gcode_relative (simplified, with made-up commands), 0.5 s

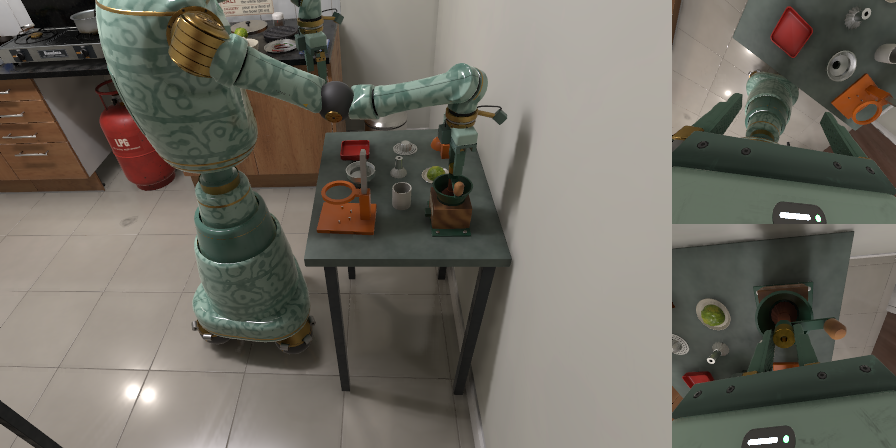R 563 -444 932, 2 0 -100, -25 -97 0, 27. L 347 -32 1056, 0 0 -100, 0 -100 0, 110. Base. Camera 44 -1177 1546, 20 72 -67, 94 -33 -8

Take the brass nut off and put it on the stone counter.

T1 G91 G1 X-0.2 Y0.3 Z0.4 A-0.4 B0.6 C60.0 S0.3
